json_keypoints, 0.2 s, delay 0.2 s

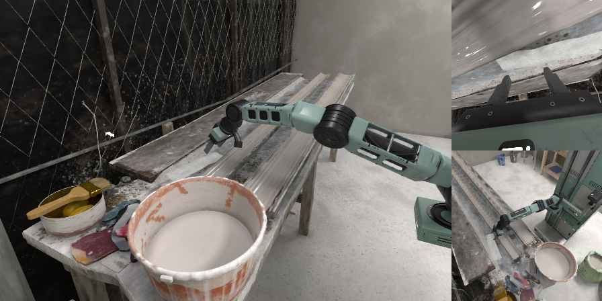R 1043 -168 74, 59 -14 -80, 22 97 0, 68. Camera 484 782 562, 42 -80 -42, -89 -46 -3
{"arm": {"points": [971.9, -151.7, 169.9, 1032.8, -210.8, 74.4, 1052.5, -125.3, 74.3]}}

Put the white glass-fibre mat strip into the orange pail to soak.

{"arm": {"points": [993.3, -157.0, 119.4, 1061.0, -217.7, 29.7, 1080.8, -132.2, 29.6]}}
